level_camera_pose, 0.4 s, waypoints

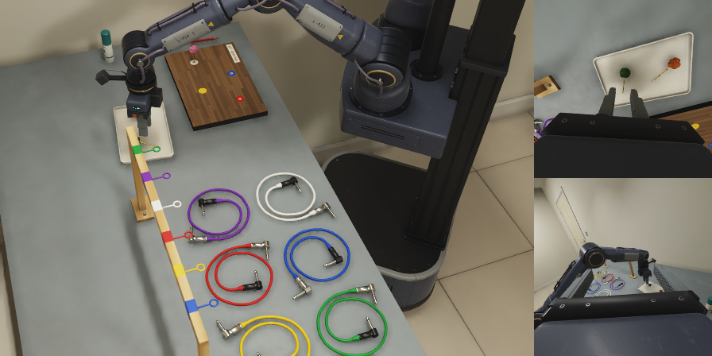R -3 825 1561, -39 7 -92, -90 16 40, 110. L -251 1204 1219, -2 100 -4, 10 4 99, 26. Camera 2055, 3 75 66, 100 -4 0
R499706640461507408410516540110 L437801555498600496510504599026

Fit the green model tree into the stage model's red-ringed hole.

L437814555506600499510500599026
